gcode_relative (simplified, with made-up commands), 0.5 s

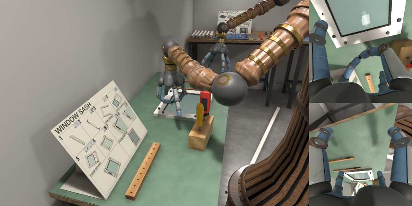R 418 -484 79, 12 32 -94, -42 87 25, 195, tips 0 -109 179, 110 0 179, 0 110 179, -110 0 179. L 631 109 101, 0 0 -100, -91 -42 0, 7, tips 0 13 162, 122 0 174, 0 -14 162, -125 0 173. Base. Camera 442 1147 653, 23 -86 -46, -97 -23 -6

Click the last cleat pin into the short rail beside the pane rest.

T2 G91 G1 X-38.3 Y-107.0 Z-5.0 A0.3 B0.3 C2.0 S0.0
